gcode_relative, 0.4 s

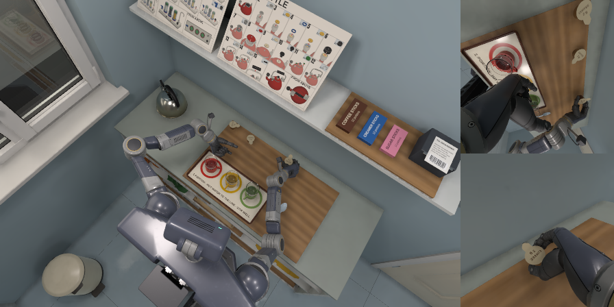R 746 -48 883, 57 42 -71, 65 -76 6, 31, tips 14 22 124, 24 68 126, 6 68 125, -10 41 58, -21 39 53. L 547 213 1023, 36 -89 -27, 11 -25 96, 54, tips 15 1 124, 15 -92 126, 6 -44 75, -10 -40 66, -22 -39 60. Base. Camera -9 -112 2347, 36 22 -91, 61 -79 5

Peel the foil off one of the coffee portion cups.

T1 G91 G1 X-72.3 Y18.3 Z46.9 A0.1 B0.4 C22.2 S15.9
T1 M100 (ring) -0.9 0.6 -1.4
T1 M100 (little) -0.5 1.0 -0.6
T2 G91 G1 X12.4 Y-80.8 Z-15.3 A-9.7 B-4.1 C-7.5 S30.8
T2 M100 (thumb) 0.1 -15.1 -0.1
T2 M100 (index) -0.4 11.2 -0.3
